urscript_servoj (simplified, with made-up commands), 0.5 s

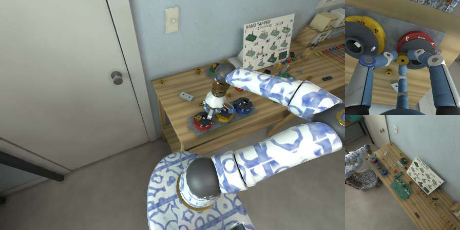R joints 105 59 94 127 -63 75 -55, 333 -215 80, 1 -1 -100, 26 97 -1, 23, tips 0 -19 147, 17 9 147, -17 10 147. Torso joints 521. Base. Head -22 55. Camera 7 124 675, 53 -21 -82, -37 -93 0
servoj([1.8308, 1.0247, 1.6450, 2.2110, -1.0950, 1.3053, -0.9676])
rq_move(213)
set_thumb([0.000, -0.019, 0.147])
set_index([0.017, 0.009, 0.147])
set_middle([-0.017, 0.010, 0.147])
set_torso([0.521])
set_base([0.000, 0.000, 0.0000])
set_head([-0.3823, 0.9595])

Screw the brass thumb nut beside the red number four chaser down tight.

servoj([1.8371, 0.7826, 1.5149, 2.2142, -0.9257, 1.0942, 0.0716])
rq_move(246)
set_thumb([0.000, -0.013, 0.144])
set_index([0.007, 0.005, 0.142])
set_middle([-0.009, 0.005, 0.143])
set_torso([0.522])
set_base([0.000, 0.000, 0.0001])
